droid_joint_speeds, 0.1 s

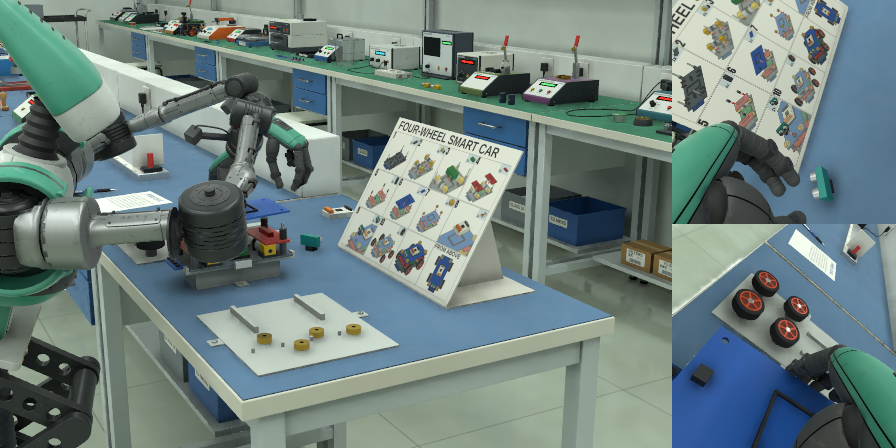R joints 109 15 -72 94 109 -75 -27, 427 129 127, 0 0 -100, -30 95 0, 96, tips 16 -17 121, 21 107 124, 4 105 125, -13 105 121, -28 98 105. L joints 111 75 -72 104 96 -73 0, 567 303 138, 0 0 -100, -87 50 0, 20, tips 15 -29 125, 24 -64 126, 6 -64 125, -10 -40 66, -21 -39 59. Torso joints 112. Base. Camera 335 -1601 583, 17 95 -27, 98 -17 -1

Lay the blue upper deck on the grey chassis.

[0.00, 0.00, 0.00, 0.00, 0.00, 0.00, 0.00, 0.04, -0.016, -0.006, -0.001, 0.000, 0.000, 0.000, 0.009, -0.004, 0.006, 0.000, 0.000, 0.000, 0.000, 0.000, 0.000, 0.00, 0.00, 0.00, 0.00, 0.00, 0.00, 0.00, 0.79, 0.000, 0.000, 0.000, 0.000, 0.000, 0.000, 0.000, 0.000, 0.000, 0.000, 0.000, 0.000, 0.000, 0.000, 0.000, 0.000, 0.000, 0.000, 0.00]
